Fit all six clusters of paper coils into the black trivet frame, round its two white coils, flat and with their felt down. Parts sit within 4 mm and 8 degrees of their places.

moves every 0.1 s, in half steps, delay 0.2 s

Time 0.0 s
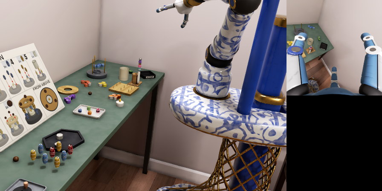C522 R537545634469542585594498535142t500418647i571541647m429541647e580514503

hold
R501502502
R504508505496498495500
R511518510490494489500
R520532515487488482500
R529548520480484476500
R539564522475478470500e511450567
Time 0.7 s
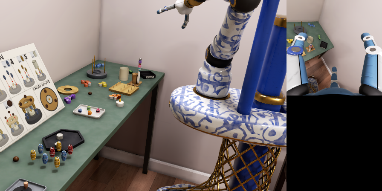C522 R538547635469546583593496537142t500418647i571541647m429541647e580512505

R546580523471472465500e509446582
R554596517464466461500
R539598508465456459500
R476574496480440461500e525462596
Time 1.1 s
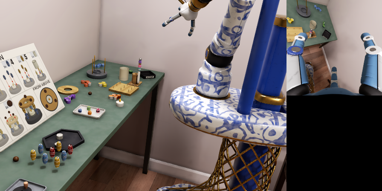C522 R546560639468565569583484553142t500418647i571541647m429541647e584502519

R413546483495426465500e529474586
R385536470503420468500e520480581
R378538460506416471500e505484582
R380540450509414472500e490488578
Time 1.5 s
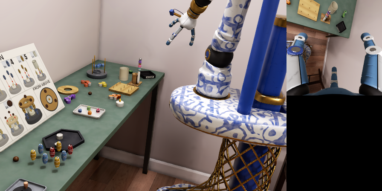C522 R543577638467584544548475584142t500418647i571541647m429541647e589494540

R384542439512416473500e476490573
R391540432511418475500e465494563
R400538427510422480500e457498551
R413536426511430482500
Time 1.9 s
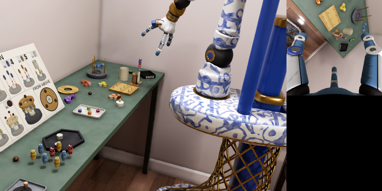C522 R518586628465590528484465592142t500418647i571541647m429541647e587491557

R427534428511438486500
R439528436510448489500
R453524447507458492500
R468516460506468493500
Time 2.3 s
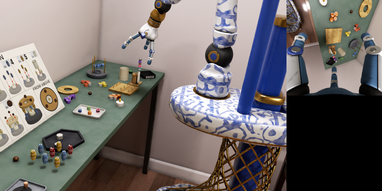C522 R499594612468593518436465568142t500418647i571541647m429541647e577491565

R481510473503480497500
R492504488502492499500
hold
hold
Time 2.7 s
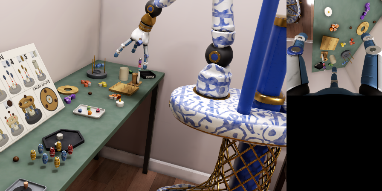C522 R492598603469594514419466548142t500418647i571541647m429541647e572491568

R489512514502494499500t500501500i499500500m501500500
R474526530503486497500t500507500i494497500m506497500
R462538542506478495500t500512500i490494500m510494500
R455542550510470493500t500511500i490494500m510494500
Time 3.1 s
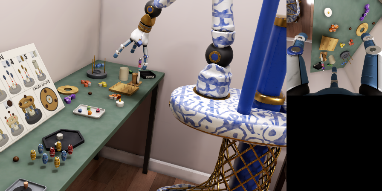C522 R491599603469594515418466546142t500418647i571541647m429541647e570492569

R452544553513466494500t500509499i491495499m509495499
R449548557515464495500t500506500i491495500m509495500
R447550558515464495500t500505500i491494500m509494500
R448552559513464494500t500505500i490494500m510494500
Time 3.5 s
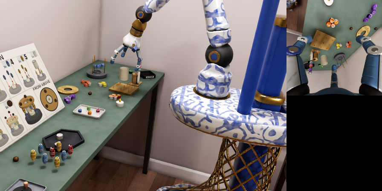C522 R482608613471595514409468526121t500431647i559534647m441534647e557496578

R448554559511466490500t500507500i490494500m510494500
R449552557507466486500t500508500i490494500m510494500
R451548551502468481500t500508500i490494500m510494500
R457542549499470478500t500508500i490494500m510494500
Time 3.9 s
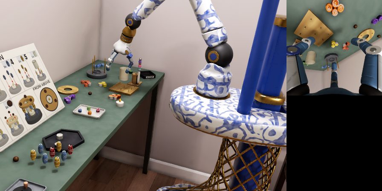C522 R471619626472595515404472499099t500438647i548528647m452528647e543506591

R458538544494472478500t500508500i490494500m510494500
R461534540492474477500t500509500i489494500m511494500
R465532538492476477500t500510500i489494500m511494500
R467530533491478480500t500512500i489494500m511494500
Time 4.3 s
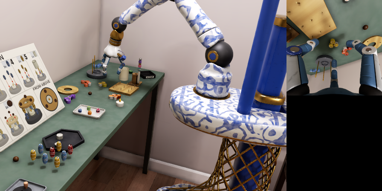C522 R461629636485598508404487477075t500448647i537521647m463521647e532522603

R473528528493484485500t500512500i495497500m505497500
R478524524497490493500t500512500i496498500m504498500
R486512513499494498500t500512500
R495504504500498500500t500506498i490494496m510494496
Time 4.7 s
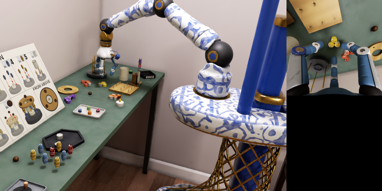C522 R455636643499600500407499463049t500461647i525514647m475514647e523541610

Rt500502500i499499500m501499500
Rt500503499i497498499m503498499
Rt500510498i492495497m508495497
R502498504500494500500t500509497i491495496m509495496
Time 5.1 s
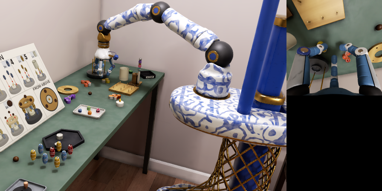C522 R454637645500600499408500460033t500471646i519511645m481511645e521545610

R502500508500482500500t500500499i500500499m500500499
R504504514500468500500t500487502i514508503m486508503
R507506519500454500500t500484503i519511504m481511504
R508506523500444500500t500488502
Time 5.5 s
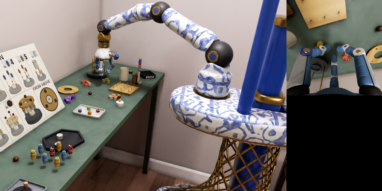C522 R454637645500600500411500455019t500479644i514508643m486508643e521546611

R508506523500440500500
R508508523500440500500
R507508525500440500500
R506508523500442500500
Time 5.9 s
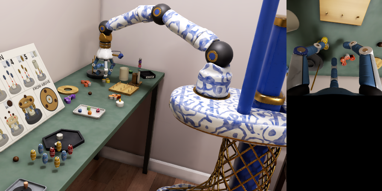C522 R455639650500600500434500425057t500463647i531518647m469518647e523548614

R507508521500444500500
R506506517500454500500
R504504514500466500500
R502504510500480500500
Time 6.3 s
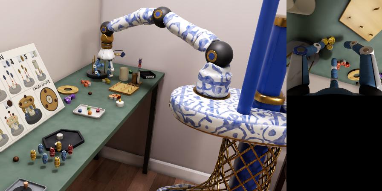C522 R457641655500600500471500404059t500463647i532518647m468518647e524552618

R503502505500492500500
hold
hold
R500500500500500500500
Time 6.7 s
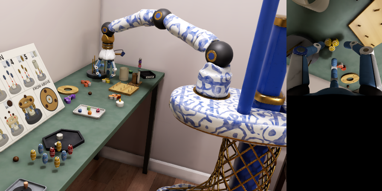C522 R458642657500600500488500401059t500463647i532518647m468518647e525554619

R500504504
R501514511498502501500
R500524513499504503500
R500530509
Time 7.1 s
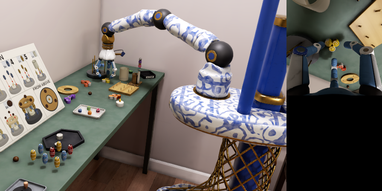C522 R458642658500600500488500401059t500463647i532518647m468518647e525554619

R500528504
R500520500
R500512500
R500504500
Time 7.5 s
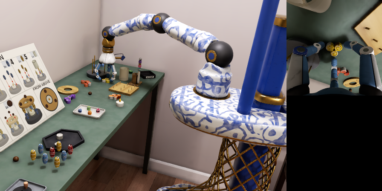C522 R458648659499600499487499401059t500463647i532518647m468518647e524559620

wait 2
Rt500505500i495498500m505498500
hold
Rt500505500i495497500m505497500
Rt500505500i496497500m504497500
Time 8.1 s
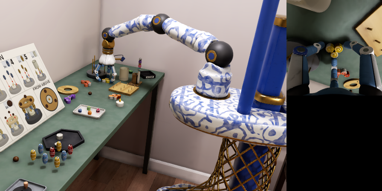C522 R458649659499600500487499401057t500464647i532518647m468518647e524560620

Rt500505500i496497500m504497500
Rt500501500i499499500m501499500
Rt500504499i494497498m505497498
Rt500507497i490494496m510494496
Rt500510496i488493495m512493495
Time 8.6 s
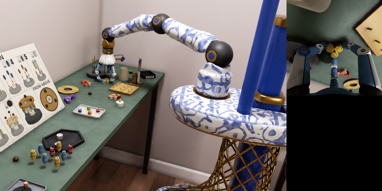C522 R458649659499600500487499401047t500469647i527516647m473516647e524560620

hold
R500498500
R500494500
R500486500
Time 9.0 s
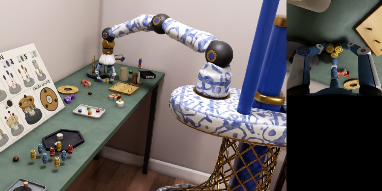C522 R458649659499600500487499401045t500470646i526515646m474515646e524560620

R500476500
R500470500
R500470500
R500476500
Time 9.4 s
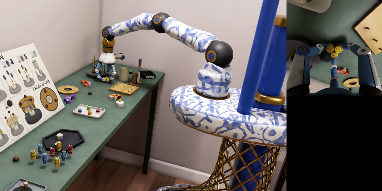C522 R458646659499600500487499401045t500470646i526515646m474515646e524558620

hold
hold
hold
R495490480500502500500
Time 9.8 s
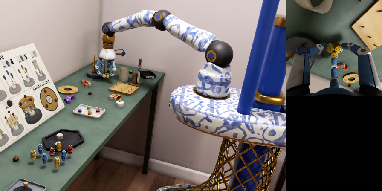C522 R458642659499600500487500401045t500470646i526515646m474515646e525555620

R490482454502506504500
R486476427504512509500
R486478407506516513500
R484482395505518515500
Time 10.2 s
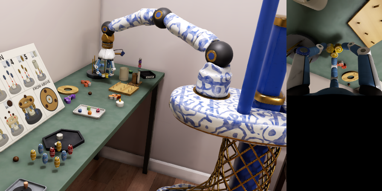C522 R456640655498600500485500401045t500470646i526515646m474515646e525551618

R484484390503518516500
R489486391501520517500
R492490391499520518500
R492492391499518516500
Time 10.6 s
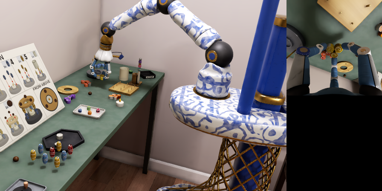C522 R452636634488599505472502404045t500470646i526515646m474515646e527533609

R492492391497516512500
R491492390494516511500
R491494390493516510500
R492496391493516508500
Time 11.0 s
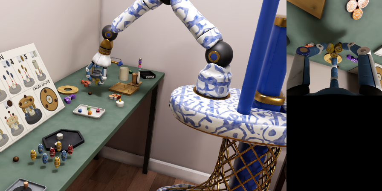C522 R450634610477597508460498409045t500470646i526515646m474515646e527522596

R492496391490514507500
R493496391488514503500
R496494392489514501500
R496496392489514501500
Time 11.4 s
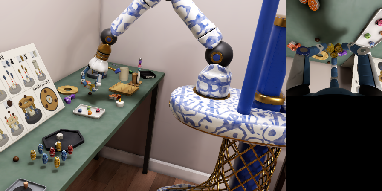C522 R448633587471596505450490414045t500470646i526515646m474515646e525517582

R496496392488514499500
R496498392489514496500
R495498390489516496500
R495500390490516493500
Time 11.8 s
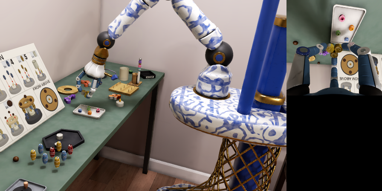C522 R447632563472596501441483421045t500470646i526515646m474515646e523516570

R496500392491516491500
R496502392495516489500e483524448
R495504390496516486500
R496508392495518485500
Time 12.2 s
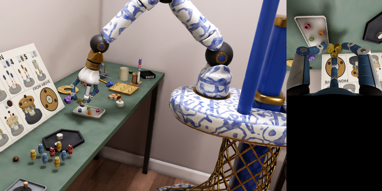C522 R447632540476597497431481430045t500470646i526515646m474515646e521518558

R496510392497518484500
R493514391501518482500
R492518391501518484500
R493522400502516486500
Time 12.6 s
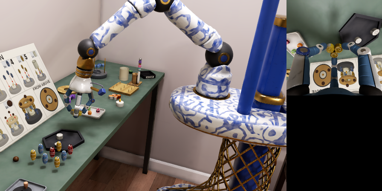C522 R446634516487599497421488441045t500470646i526515646m474515646e516526546

R496524411501512488500
R497524433499508494500
R497520455499506498500
R498510477
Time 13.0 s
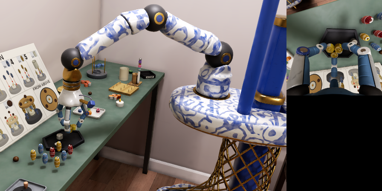C522 R446638495499600500413499450045t500470646i526515646m474515646e511543532

hold
hold
R499500503
hold
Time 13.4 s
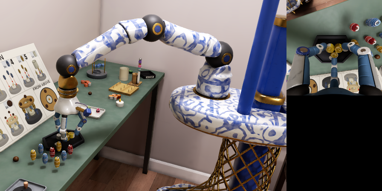C522 R445641489500600500412500453045t500470646i526515646m474515646e510549528

hold
R503500501
R505504502
R507506506
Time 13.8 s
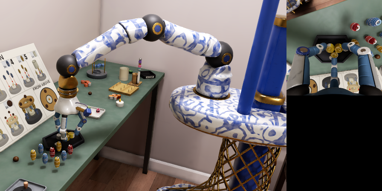C522 R445641489500600499412500452045t500470646i526515646m474515646e510549528

R508506507499500498500
R507506506
R506506504
R503506503
